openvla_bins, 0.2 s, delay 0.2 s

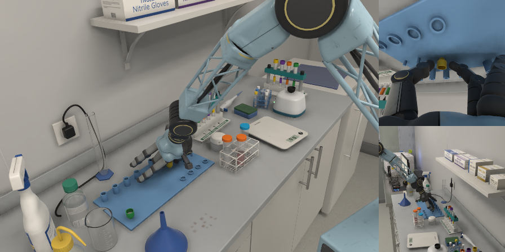R -71 128 1110, -19 54 82, -88 27 -39, 34, tips 0 -30 176, 30 122 159, 0 27 178, -30 124 157. Base. Camera 1592, -5 -87 -50

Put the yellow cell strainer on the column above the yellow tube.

129 128 127 128 128 128 34 128 130 128 128 128 128 128 126 128 128 128 128 128 128 128
